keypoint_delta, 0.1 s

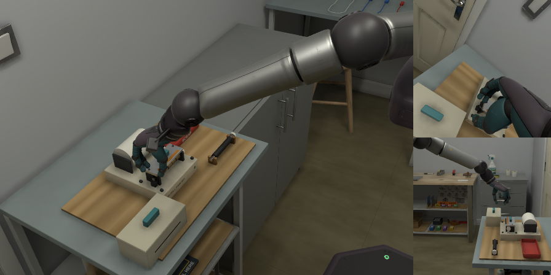R -166 728 807, -1 100 0, -86 -1 51, 33, tips 15 23 124, 24 70 125, 6 70 125, -10 40 64, -22 40 59. Camera 1732, -3 62 78, 100 5 0

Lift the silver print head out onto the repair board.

R505496566505501499497501504t500500500i500501500m500500500r500500502l501500500
